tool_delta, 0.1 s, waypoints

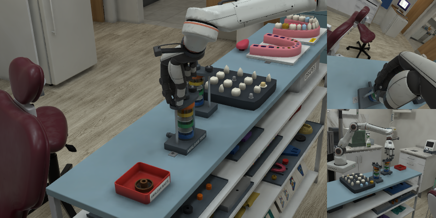R 6 625 1261, -1 100 0, -35 0 93, 13, tips 18 49 175, 34 82 177, 8 85 177, -15 61 80, -31 60 72. Base. Camera 802, -2 46 89, 100 5 0

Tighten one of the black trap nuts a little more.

R498500500501498503487t512534486i497486495m500484492r500500500l501499500 B500500500
